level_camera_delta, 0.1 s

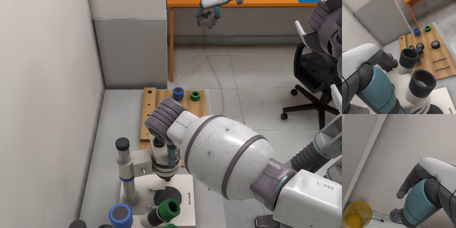R 163 840 1470, -17 98 3, -97 -18 17, 15, tips 22 33 154, 23 83 155, 9 55 93. L -18 774 653, 0 100 0, 26 0 -97, 114, tips 22 9 153, 34 -125 155, 9 -125 154. Base. Camera 1893, 0 70 71, 100 0 0

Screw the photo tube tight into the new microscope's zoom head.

R500500500500500500501t500500500i500500500m500500500 L500496500500500500499t500498500i500501500m500502500 B500500500
